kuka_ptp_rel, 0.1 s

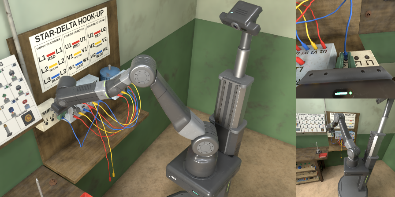R joints 51 46 59 -14 56 36, 409 -601 1022, 5 -38 -92, 99 16 -1, 12. Torso joints 437. Base. Camera 939 464 1903, -60 -56 -57, -68 73 0

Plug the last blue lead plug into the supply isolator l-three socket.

PTP_REL {A1 0.05, A2 0.34, A3 -0.62, A4 0.07, A5 0.27, A6 -0.14}
GRIP(0.2)
SET_base({forward -0.1, left 0.4, turn_left 0.03})
